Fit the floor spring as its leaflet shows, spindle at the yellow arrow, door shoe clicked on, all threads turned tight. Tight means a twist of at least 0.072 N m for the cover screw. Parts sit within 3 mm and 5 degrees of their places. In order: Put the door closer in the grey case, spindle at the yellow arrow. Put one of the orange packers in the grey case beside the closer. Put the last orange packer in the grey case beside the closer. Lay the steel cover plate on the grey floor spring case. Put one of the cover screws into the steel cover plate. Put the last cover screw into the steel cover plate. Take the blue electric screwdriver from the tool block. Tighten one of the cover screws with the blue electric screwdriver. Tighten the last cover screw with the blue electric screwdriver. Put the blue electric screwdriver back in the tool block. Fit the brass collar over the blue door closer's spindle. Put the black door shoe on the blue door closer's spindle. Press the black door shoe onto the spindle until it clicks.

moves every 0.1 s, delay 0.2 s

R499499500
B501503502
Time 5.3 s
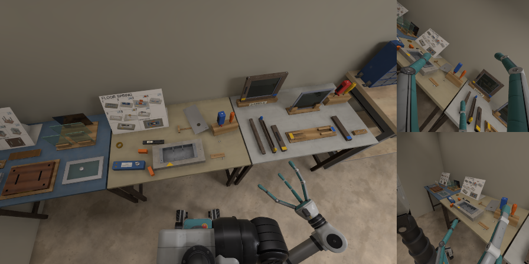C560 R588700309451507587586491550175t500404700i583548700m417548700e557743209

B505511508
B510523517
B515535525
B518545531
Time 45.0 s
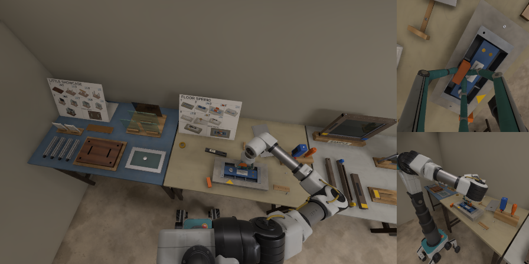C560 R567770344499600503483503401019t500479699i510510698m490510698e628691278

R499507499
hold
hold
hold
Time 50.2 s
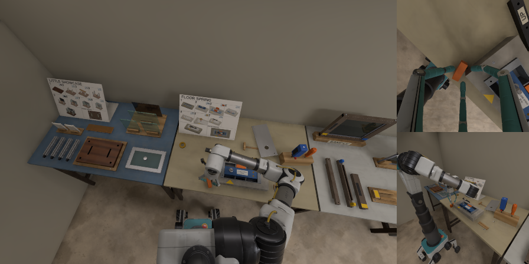C560 R516776324499600501599501516046t500470699i525515700m475515700e603707304

R499506499
hold
hold
hold
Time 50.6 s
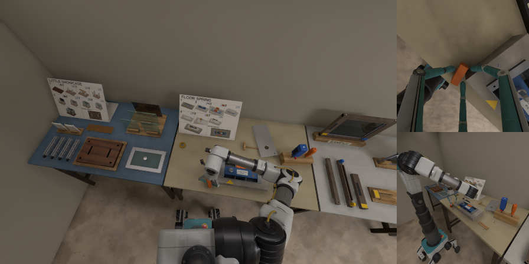C560 R516781324500600500599500517046t500470699i525515700m475515700e602708303

hold
Rt500505500i496497500m505497500
hold
Rt500505500i496497500m505497500
Rt500505500i495497500m505497500
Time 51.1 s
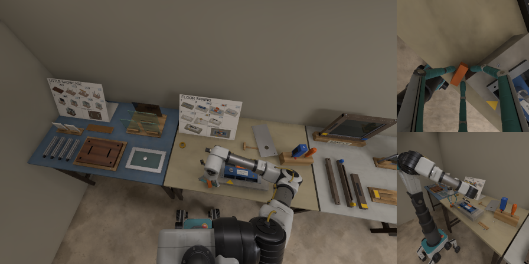C560 R516781324500600500599500517041t500473699i523513700m477513700e602708303

Rt500505500i495498500m505497500
Rt500505500i495498500m505497500
Rt500499500i495497500m501499500
Rt500499500i495496500
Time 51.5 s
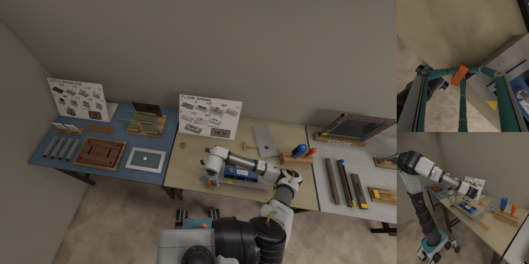C560 R516781324500600500599500517029t500478700i518511700m483510700e602708303

Ri495496499
Rt500505499i498498499m504497499
Rt500510497i494495497m510494496
Rt500511497i492494496m511493496
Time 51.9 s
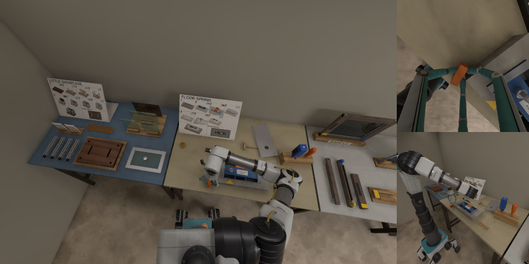C560 R516781324500600500599500517026t500477700i514509700m483510700e602708303

Ri492493496m508493497
Rm508494497
hold
Ri495494498m507494497
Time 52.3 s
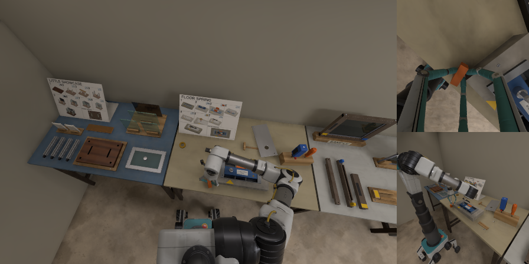C560 R516781324500600500599500517021t500478699i511509698m488509699e602708303

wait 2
R499496499
R499492499
R499486500500499500500i496493498m506493497
R499480500500498500500
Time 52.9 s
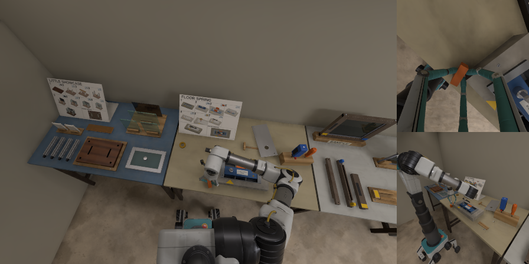C560 R516781324500600500599500517020t500478699i511509698m488509698e602708303

R500471500500494500500
R501461499500490500500
R504449499500485500500
R508441499500480500500
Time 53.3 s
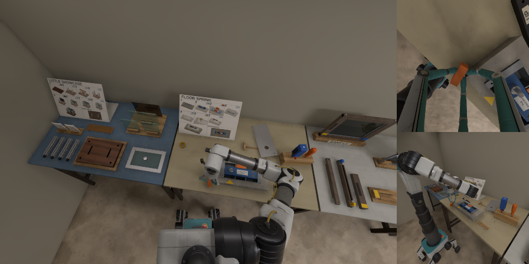C560 R516775324500600500598500519020t500478699i511509698m489508698e602706305

R514437500500475500500i496492498m505493498
R522438501500472499500
R532444502499469499500i493494498m507494498
R542453503499468499500
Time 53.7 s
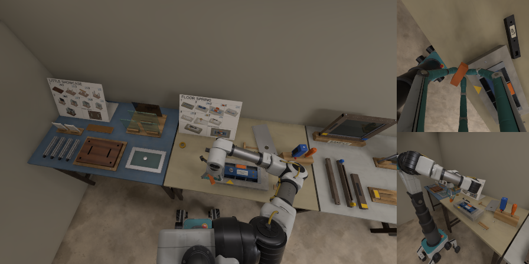C560 R519755324500600501591500542020t500478699i511508698m489508698e607694309

R552469504499467500500
R559486505500467500500
R561505505500467500500i496493498m504494498
R559519505500468499500
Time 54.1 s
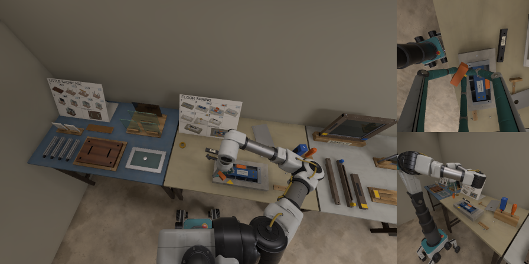C560 R534741326500600500569500572018t500478699i509509698m491509698e620682300

R553533505500470499500
R546541504500472499500m503493498
R536546503500477499500
R526545501500481500500
